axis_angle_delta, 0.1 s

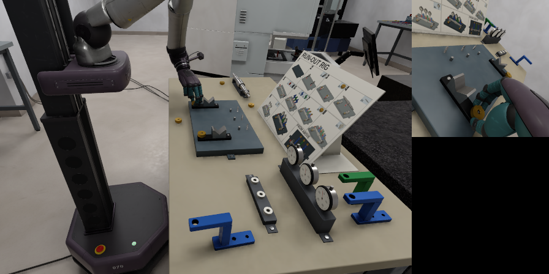R 400 -11 910, 4 -13 -99, 31 -94 14, 19, tips 16 31 124, 25 65 125, 6 65 126, -10 40 58, -19 35 60. Base. Camera 236 -910 1331, 20 81 -55, 98 -21 4

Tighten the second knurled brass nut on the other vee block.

position: -0.1 0.8 0.1; rotation: 0.01 0.00 -1.00 9.7; gripper: 0.3; thumb: 0.3 3.1 -1.3; index: -0.3 -1.6 -0.6; middle: -0.1 -1.7 -0.7; ring: 0.0 0.0 0.0; little: 0.1 0.0 0.0
base: 0.0 0.0 0.0
